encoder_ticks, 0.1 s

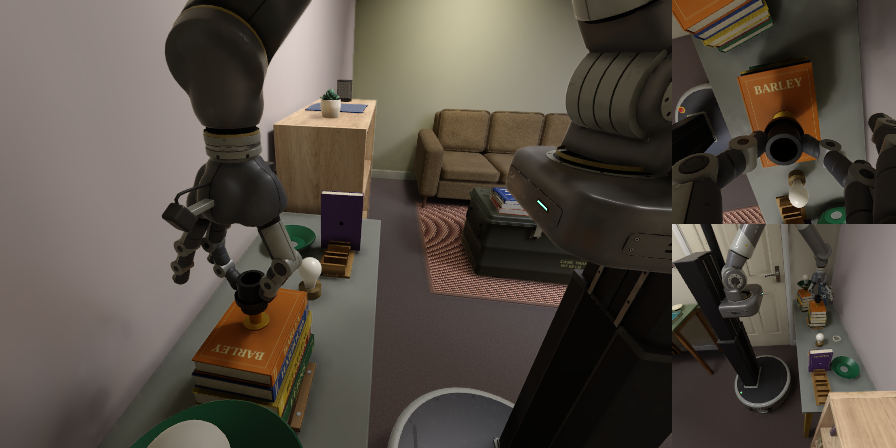R joints -22 33 -1 106 -12 47 25, 553 201 235, 0 0 -100, 96 -27 0, 31, tips 0 -28 175, 30 100 175, 0 26 177, -30 95 176. Torso joints 901. Base. Camera 385 532 510, 13 -88 -46, -99 -16 2
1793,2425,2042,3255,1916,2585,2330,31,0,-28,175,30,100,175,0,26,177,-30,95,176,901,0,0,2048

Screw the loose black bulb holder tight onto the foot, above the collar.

1728,2427,1962,3256,1981,2585,2594,16,0,-1,164,30,100,175,0,-15,158,-30,95,176,901,0,0,2048
